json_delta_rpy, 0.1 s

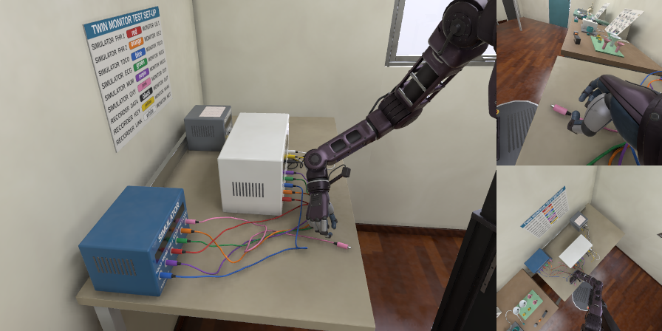R 261 -276 40, -29 34 -90, 77 64 0, 11, tips 15 22 90, 15 56 91, 6 36 62, -8 34 55, -17 32 50. Base. Camera 716 310 666, -31 -81 -49, -93 37 -4

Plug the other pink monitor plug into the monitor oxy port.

{"arm": {"position": {"x": -4.6, "y": 4.8, "z": -9.9}, "rotation": {"roll": 0.0, "pitch": 0.0, "yaw": 0.3}}}
